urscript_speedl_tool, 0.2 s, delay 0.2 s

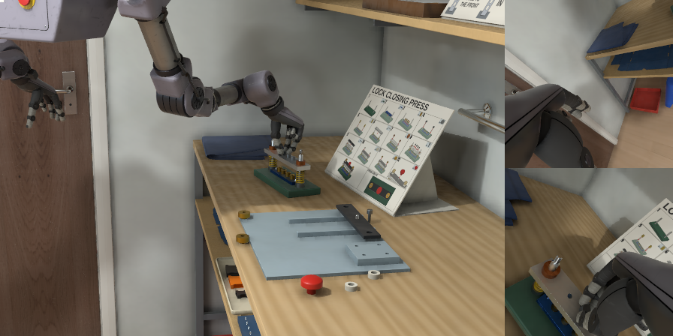R 97 491 1948, 0 100 -1, 77 1 64, 6, tips 15 35 124, 21 57 125, 5 55 125, -12 42 56, -28 40 51. L -582 415 1959, 0 100 0, -49 0 -87, 96, tips 15 12 123, 26 -105 124, 5 -106 125, -16 -106 122, -40 -102 103. Base. Camera 589, 0 27 96, 100 -1 0

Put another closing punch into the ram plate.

speedl(in_tool([0.000, 0.000, 0.000, 0.00, 0.00, 0.00]), a=5) # right
rq_move(237) # right
set_thumb([-0.005, -0.031, 0.006]) # right
set_index([0.000, 0.019, 0.005]) # right
set_middle([0.000, 0.015, 0.005]) # right
set_ring([0.000, 0.000, 0.000]) # right
set_little([0.000, 0.000, 0.000]) # right
speedl(in_tool([0.000, 0.000, 0.000, 0.00, 0.00, 0.00]), a=5) # left
rq_move(0) # left
set_thumb([0.000, 0.000, 0.000]) # left
set_index([0.000, 0.000, 0.000]) # left
set_middle([0.000, 0.000, 0.000]) # left
set_ring([0.000, 0.000, 0.000]) # left
set_little([0.000, 0.000, 0.000]) # left
set_base([0.000, 0.000, 0.00])
